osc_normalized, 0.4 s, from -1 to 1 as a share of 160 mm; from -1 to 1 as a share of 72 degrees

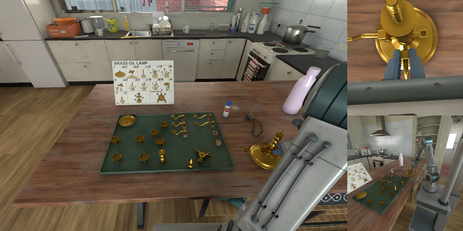R 413 -317 982, 43 6 -90, 12 -99 -1, 13. Base. Camera 8 149 1542, 76 0 -65, -1 -100 0

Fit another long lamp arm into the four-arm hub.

[-0.006, 0.000, -0.042, 0.000, 0.000, 0.000, 1.00, 0.000, 0.000, 0.000]
